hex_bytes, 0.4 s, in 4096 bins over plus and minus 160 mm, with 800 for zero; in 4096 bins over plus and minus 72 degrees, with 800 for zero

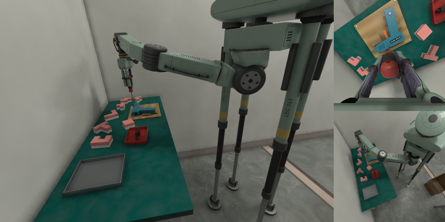R -250 204 937, 0 100 0, -35 0 -94, 31. Base. Camera 414, -3 41 91, 100 7 0

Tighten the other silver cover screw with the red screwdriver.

80D8047B98008034B0CF8800800800
